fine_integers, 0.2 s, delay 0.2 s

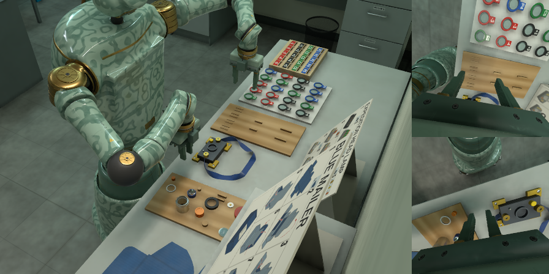R 347 -67 70, 1 1 -100, 9 100 1, 25. L 393 285 152, 0 0 -100, 100 -1 0, 68. Base. Camera 898 -881 1049, -37 63 -68, 87 49 -2
34739,-6736,7031,1368,31337,121,2463,39314,28459,15182,22362,22057,-43,6780,0,0,0

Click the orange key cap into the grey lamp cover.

33573,-14184,4876,255,31375,-58,2463,39306,28451,15206,22366,22064,-26,6780,13,20,-1
